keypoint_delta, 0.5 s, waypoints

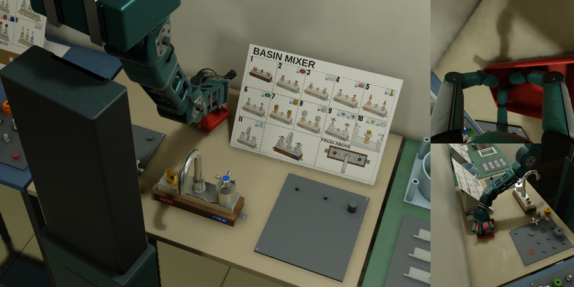R -51 1369 1452, -24 91 35, 3 37 -93, 24, tips 0 -16 133, 20 12 137, -18 11 136. Base. Camera 1383, 0 73 68, 100 0 0

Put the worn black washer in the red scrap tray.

R499501500500496511501505487t500490503i503502500m495503500 B500500500
